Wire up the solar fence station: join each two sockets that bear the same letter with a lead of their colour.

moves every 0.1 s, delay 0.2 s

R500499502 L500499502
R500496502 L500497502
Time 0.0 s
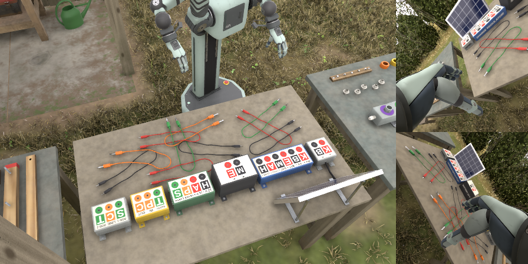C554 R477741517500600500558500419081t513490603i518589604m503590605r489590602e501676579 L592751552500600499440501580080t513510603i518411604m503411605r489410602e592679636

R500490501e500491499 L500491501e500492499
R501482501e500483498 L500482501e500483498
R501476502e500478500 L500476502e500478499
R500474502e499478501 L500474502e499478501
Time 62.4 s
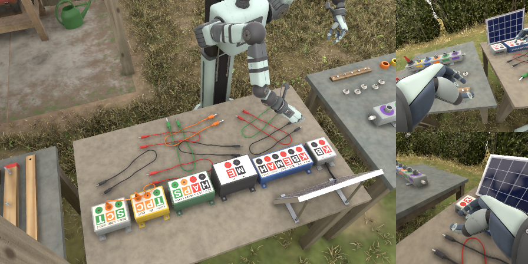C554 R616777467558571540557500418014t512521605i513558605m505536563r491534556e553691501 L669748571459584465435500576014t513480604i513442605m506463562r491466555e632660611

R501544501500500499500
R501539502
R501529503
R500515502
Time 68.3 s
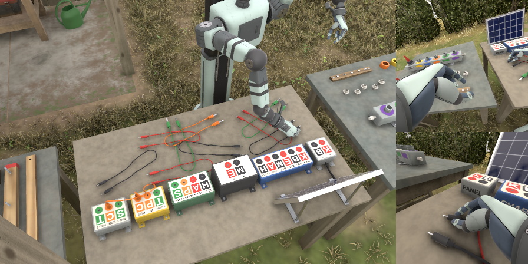C554 R621807471559571539557498418000t513530604i521548606m505537559r491534553e558715495 L669748571459584465435500576014t513480604i513442605m506463562r491466555e632660611

Rt503508498i495492497r500500498
Rm500500497r500500498
Rr500501498
R499499500m500501498r500501498
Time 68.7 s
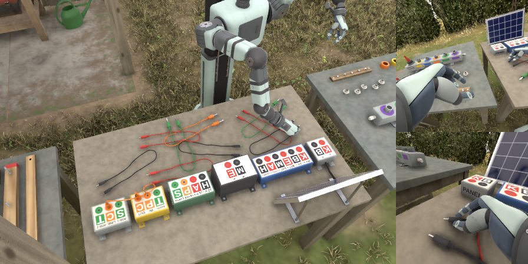C554 R621806471559571539557498418001t510529605i515549606m505537556r491534550e558714495 L669748571459584465435500576014t513480604i513442605m506463562r491466555e632660611

R498497500t503512496i501489496
R498489500t502513495i501487495r500501499
R498479500500500499500m500500499r500501499
R496466499501499498500
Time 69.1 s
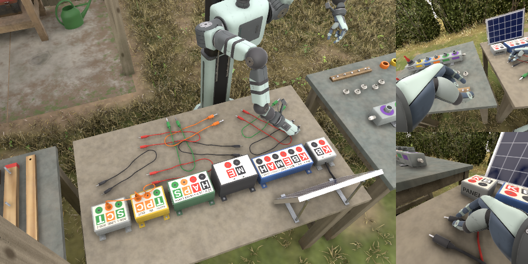C554 R620805471559571539557498418002t511529605i514549606m505538554r491535548e558712495 L669748571459584465435500576014t513480604i513442605m506463562r491466555e632660611

R493457498503499496500t503514496r500501499
R488452496505498493500
R485450494507497491500
R483449493508497489500t503515495i503486494
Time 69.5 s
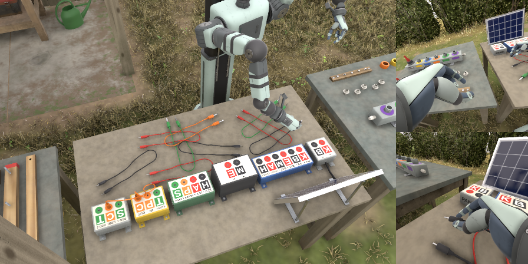C554 R619789470561567542558498418002t511529604i513549606m505538553r491536547e553700495 L669748571459584465435500576014t513480604i513442605m506463562r491466555e632660611

R482450494509497489500t502514496i502487495e474483491
R481451494509497489500t503516494i503485494e475485492
R482451494509497489500t503519493i503482493
R482451494509497490500t503517494i502485494
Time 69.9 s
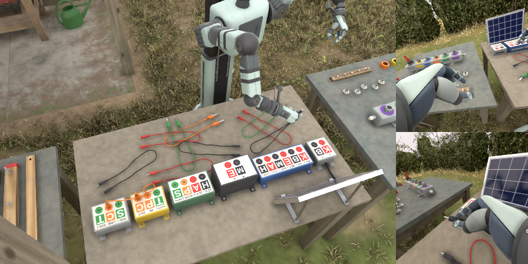C554 R612768468568552552561498421001t511529605i514548606m505537553r491536547e542691492 L669748571459584465435500576014t513480604i513442605m506463562r491466555e632660612

R482450494508497490500t503513496i502487495e467486494
R482450495508497490500e463486495
R482451495508497491500e461488496
R483450495507497492500t502513496e460490497
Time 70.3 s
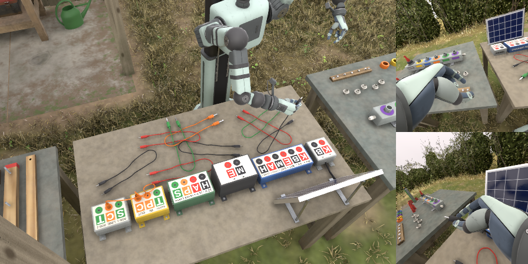C554 R605746466572534560564499423001t511529605i514549606m505537553r491536547e528684490 L669748571459584465435500576014t513480604i513442605m506463562r491466555e632660612

R484450495507497492500e459492498
R484450495507497492500e465494500
R483451495507498492500e474495503
R485451496507498492500
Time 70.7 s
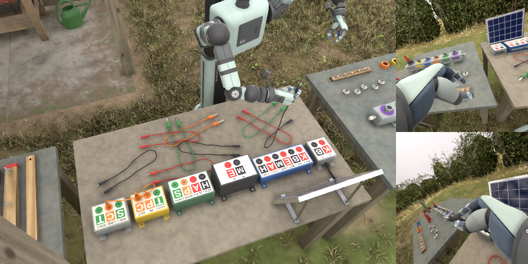C554 R597724464573518566567499426001t511529605i515548606m505537553r491536547e511680490 L669748571459584465435500576014t513480604i513442605m506463562r491466555e632660611

R486449496507498493500
R488449497507498493500e478497503
R489449497507498493500e477500502
R490449498507498493500t504516494i502485494
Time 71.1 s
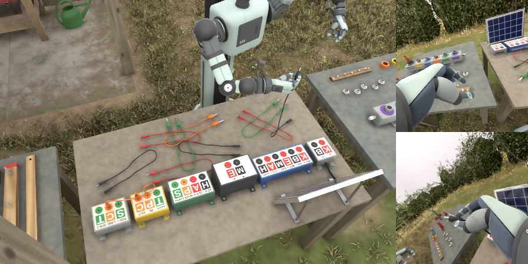C554 R591702462572503570570499428001t510529605i515548606m505537553r491536547e501677492 L669748571459584465435500576014t513480604i513442605m506463562r491466555e632660611

R492449498507498494500t504515495i501486495
R495448499506498494500t504517494i501484493
R497447500506498494500t504519493i500481492
R499448501506498494500t504521492i502478490
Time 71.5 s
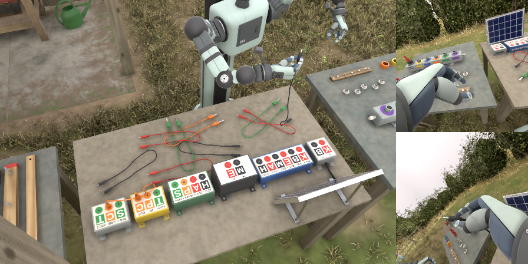C554 R587680461569489571572500430001t511530604i515549606m505537553r491536547e495677493 L669748571459584465435500576014t513480604i513442605m506463562r491466555e632660611

R500449501506499495500t505523490i501477488
R500453501505499496500t508525489i500476487
R500458501504499496500t510525489
R500468501504499496500t512526489
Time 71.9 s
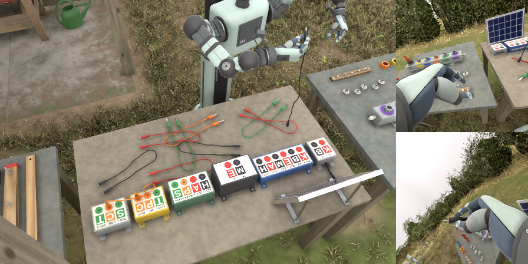C554 R587657461566477572574500432000t507531604i515547605m505537553r491536547e496676494 L669748571459584465435500576014t513480604i513442605m506463562r491466555e632660611

R499476501503499497500t512526488i504477488
R499487501
R499495501
hold
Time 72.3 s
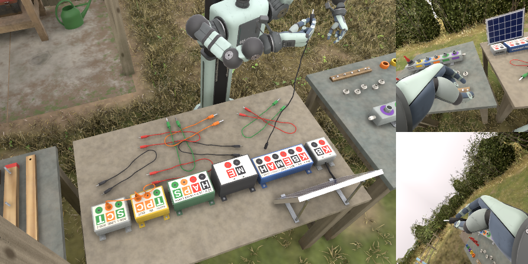C554 R587644461564471571575500433000t508530604i514547605m505537553r491536547e498676494 L669748571459584465435500576014t513480604i513442605m506463562r491466555e632660611

Rt510520492i503484493
Rt509514495i502490496
Rt507514495
Rt503514496
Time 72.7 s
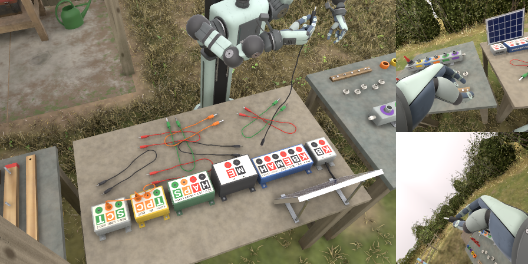C554 R587644461564470571575500433001t512529605i513548605m505537553r491536547e498676494 L669748571459584465435500576014t513480604i513442605m506463562r491466555e632660611

R499500502t500513496i502487495
hold
hold
Rt499513495
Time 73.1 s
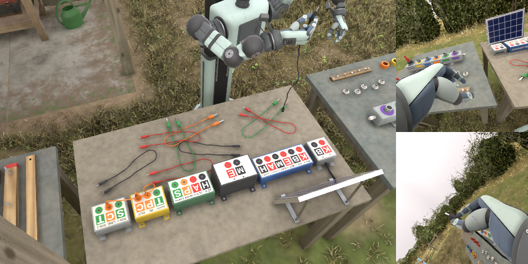C554 R587644461564470571575500433001t515530605i514549606m505537553r491536547e498676494 L669748571459584465435500576014t513480604i513442605m506463562r491466555e632660611

hold
hold
hold
hold
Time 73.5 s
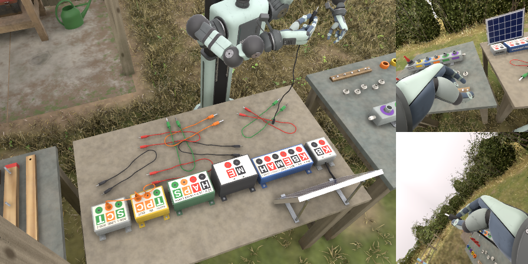C554 R587644461564470571575500433001t514530605i514549606m505537553r491536547e498676494 L669748571459584465435500576014t513480604i513442605m506463562r491466555e632660611

hold
hold
Rt500512496
hold
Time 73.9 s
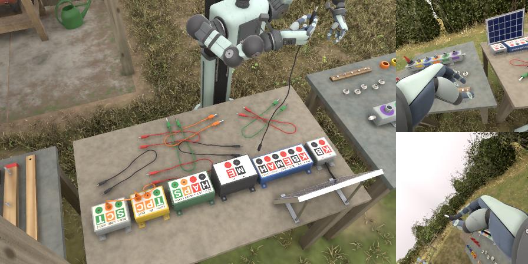C554 R587644461564470571575500433001t513530605i514549606m505537553r491536547e498676494 L669748571459584465435500576014t513480604i513442605m506463562r491466555e632660611

hold
hold
hold
hold
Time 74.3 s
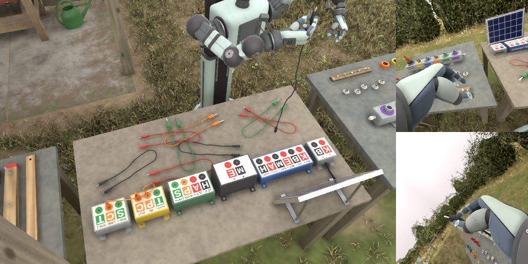C554 R587644461564470571575500433001t511530604i514549606m505537553r491536547e498676494 L669748571459584465435500576014t513480604i513442605m506463562r491466555e632660611

hold
hold
hold
hold
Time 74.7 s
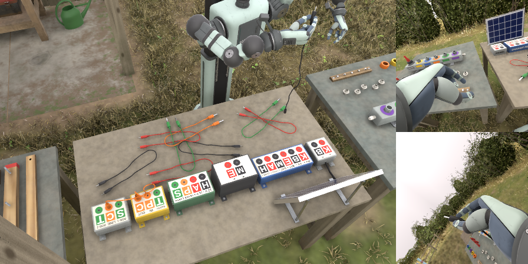C554 R587644461564470571575500433001t511530604i514549606m505537553r491536547e498676494 L669748571459584465435500576014t513480604i513442605m506463562r491466555e632660611

hold
hold
hold
hold
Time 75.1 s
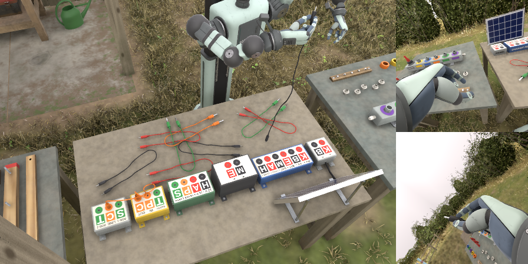C554 R587644461564470571575500433001t511530604i514549606m505537553r491536547e498676494 L669748571459584465435500576014t513480604i513442605m506463562r491466555e632660611

hold
hold
hold
hold
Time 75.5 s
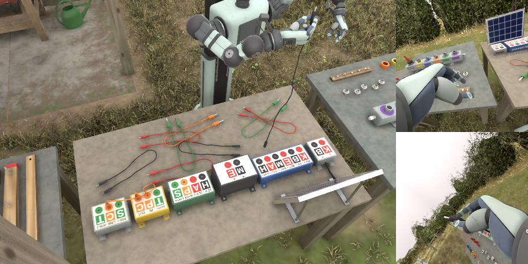C554 R587644461564470571575500433001t511530604i514549606m505537553r491536547e498676494 L669748571459584465435500576014t513480604i513442605m506463562r491466555e632660611

hold
hold
hold
hold
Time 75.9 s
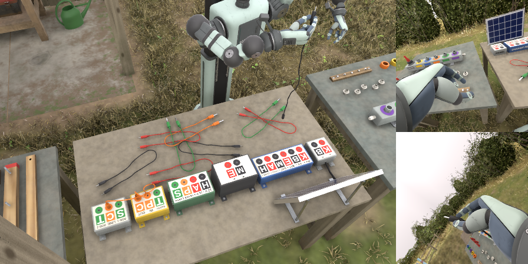C554 R587644461564470571575500433001t511530604i514549606m505537553r491536547e498676494 L669748571459584465435500576014t513480604i513442605m506463562r491466555e632660611

hold
hold
hold
hold
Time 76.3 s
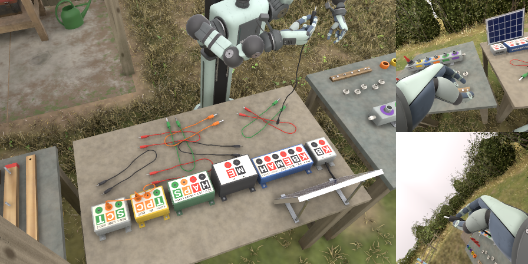C554 R587644461564470571575500433001t511530604i514549606m505537553r491536547e498676494 L669748571459584465435500576014t513480604i513442605m506463562r491466555e632660611

hold
hold
hold
hold
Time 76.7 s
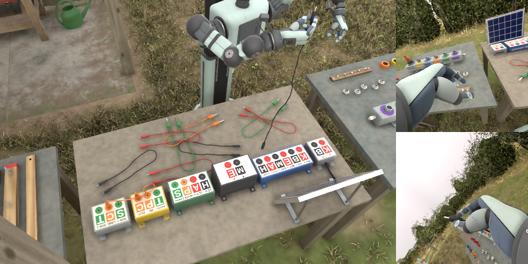C554 R587644461564470571575500433001t511530604i514549606m505537553r491536547e498676494 L669748571459584465435500576014t513480604i513442605m506463562r491466555e632660611

hold
Rt504512496i502487495
hold
hold
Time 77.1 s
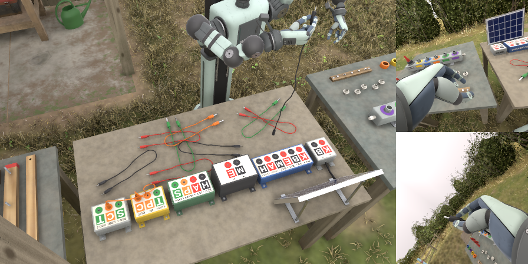C554 R587644461564470571575500433001t511530604i514549606m505537553r491536547e498676494 L669748571459584465435500576014t513480604i513442605m506463562r491466555e632660611

hold
hold
hold
hold
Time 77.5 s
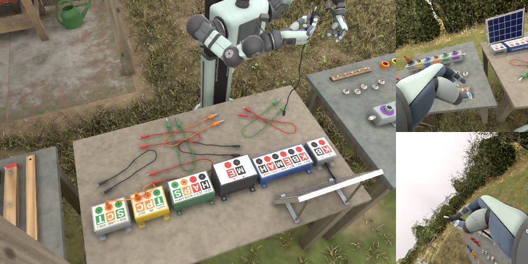C554 R587644461564470571575500433001t512530604i515549606m505537553r491536547e498676494 L669748571459584465435500576014t513480604i513442605m506463562r491466555e632660611

hold
hold
hold
hold
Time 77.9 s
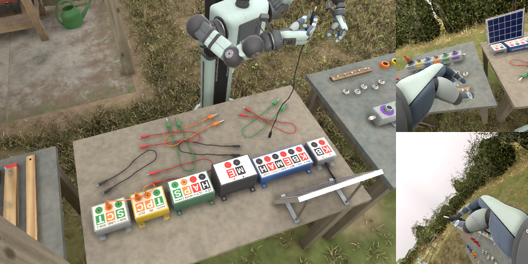C554 R587644461564470571575500433001t511530604i515549606m505537553r491536547e498676494 L669748571459584465435500576014t513480604i513442605m506463562r491466555e632660611

hold
hold
hold
hold
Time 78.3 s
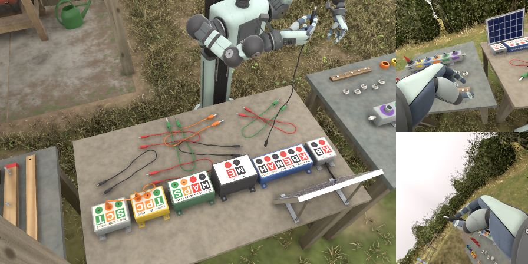C554 R587644461564470571575500433001t511530604i515549606m505537553r491536547e498676494 L669748571459584465435500576014t513480604i513442605m506463562r491466555e632660611

hold
hold
hold
hold
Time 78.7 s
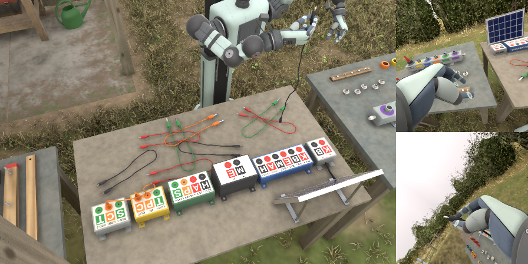C554 R587644461564470571575500433001t512530604i515549606m505537553r491536547e498676494 L669748571459584465435500576014t513480604i513442605m506463562r491466555e632660611

hold
hold
hold
hold
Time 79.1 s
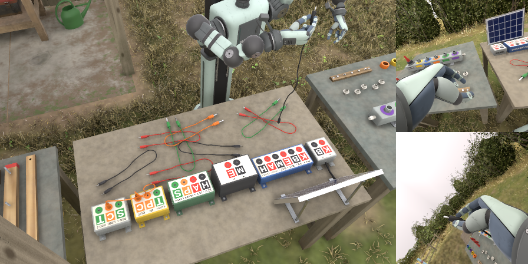C554 R587644461564470571575500433001t512530604i515549606m505537553r491536547e498676494 L669748571459584465435500576014t513480604i513442605m506463562r491466555e632660611

hold
hold
hold
hold
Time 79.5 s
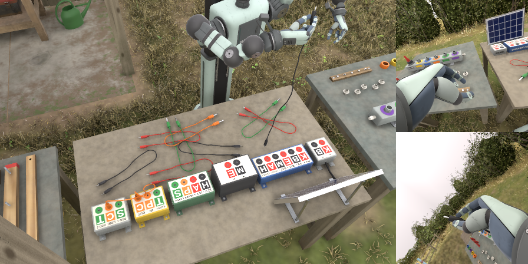C554 R587644461564470571575500433001t511530604i515549606m505537553r491536547e498676494 L669748571459584465435500576014t513480604i513442605m506463562r491466555e632660611

hold
R502500512500498500500
R505501525500496500500
R509502539500493500500
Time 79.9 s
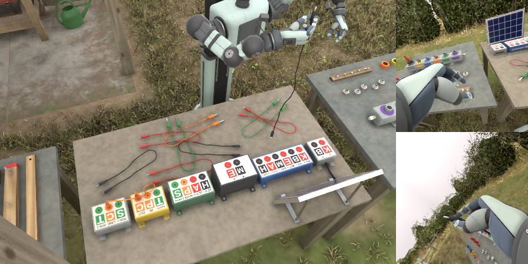C554 R587644461563470571575500434001t512530604i515549606m505537553r491536547e498675494 L669748571459584465435500576014t513480604i513442605m506463562r491466555e632660611

R512503548500492500500
R513507551498491501500
R512513549496490502500
R510523541492489504500
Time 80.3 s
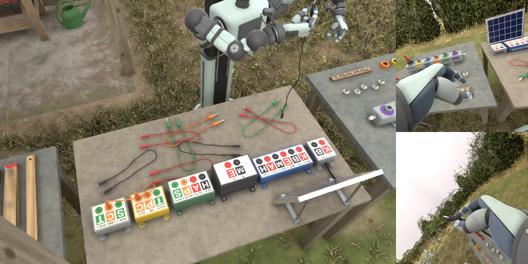C554 R591645478556471578581500442001t512530604i515549606m505537553r491536547e497670500 L669748571459584465435500576014t513480604i513442605m506463562r491466555e632660611

R507532530488490506500
R503537517485491507500
R500538508484492507500e510506492
R499538502483493506500t504513496e509508490
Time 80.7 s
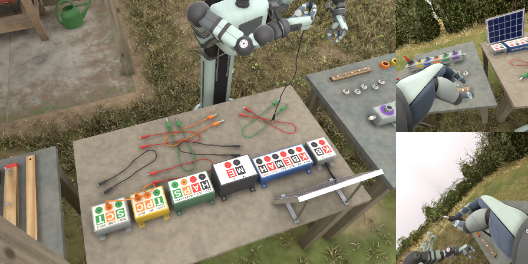C554 R596657494545486588589499454001t512530604i515549606m505537553r491536547e500668501 L669748571459584465435500576014t513480604i513442605m506463562r491466555e632660611

R499537499483494506500e511507491
R500535497483494506500e510508491
R500533496483494505500e510507492
R500533494482495505500e512505494
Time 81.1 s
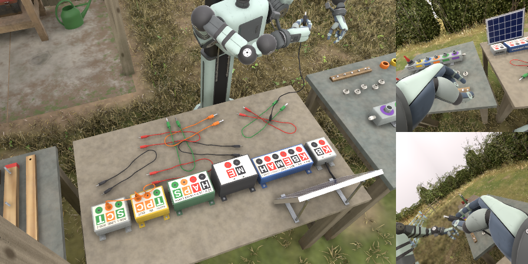C554 R596675495536513592593498463001t512529605i515549606m505537553r491536547e504671498 L669748571459584465435500576014t513480604i513442605m506463562r491466555e632660611

R500532494482495504500e515503497
R500531494482495504500
R501531493482495504500
R501531492482494504500
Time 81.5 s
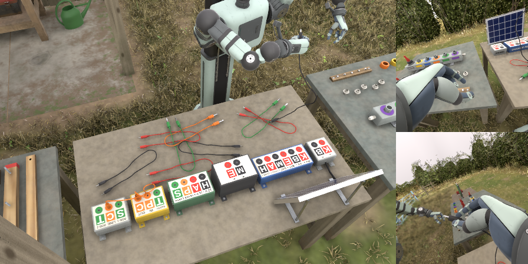C554 R597690492528539588596496472001t512529605i515549606m505537553r491536547e510672497 L669748571459584465435500576014t513480604i513442605m506463562r491466555e632660611

R501530492483494503500
R500530491482495502500
R500530492482496502500
R500529492482495502500
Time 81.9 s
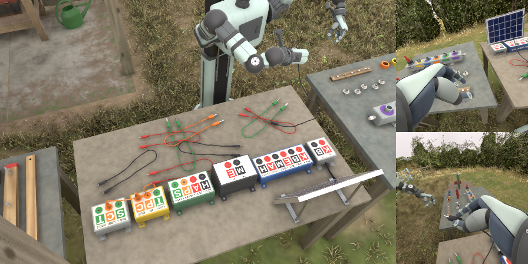C554 R597704487518562576598495481001t512529605i515549606m505537553r491536547e517672498 L669748571459584465435500576014t513480604i513442605m506463562r491466555e632660611

R501529491482495501500
R501529489482495501500
R500528489481496501500
R500528488481496500500
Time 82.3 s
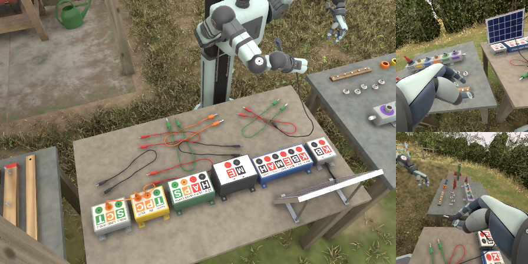C554 R598718483512581558599493489001t512529605i515549606m505537553r491536547e524670502 L669748571459584465435500576014t513480604i513442605m506463562r491466555e632660611

R500527488482495499500
R500527487482495499500
R500527486481496499500
R499526485481496499500
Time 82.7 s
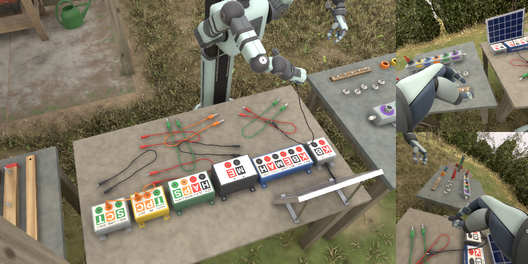C554 R599730476508594534600492498001t512529605i515549606m505537553r491536547e533669507 L669748571459584465435500576014t513480604i513442605m506463562r491466555e632660611

R499525484482495498500
R500525483482495498500
R500525482482496497500
R499525481482496497500
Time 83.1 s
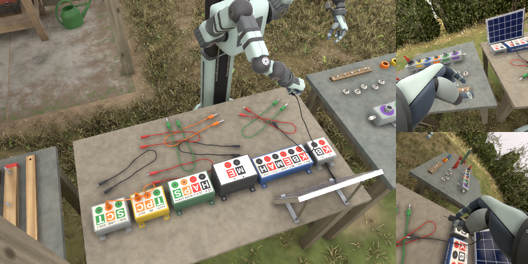C554 R599742468509599508599491507001t512529605i515549606m505537553r491536547e540671510 L669748571459584465435500576014t513480604i513442605m506463562r491466555e632660611

R499524480481496497500t502513496
R499523480481496496500
R499524479482496495500
R500524478482496495500e503514486
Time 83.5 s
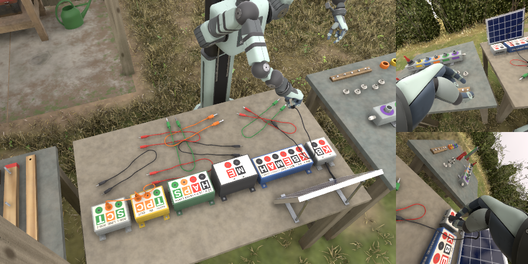C554 R600753459513597481598490516001t512529605i515549606m505537553r491536547e546675510 L669748571459584465435500576014t513480604i513442605m506463562r491466555e632660611

R500526477482496495500
R500528476482496494500
R501530475483496494500
R503534474485497494500
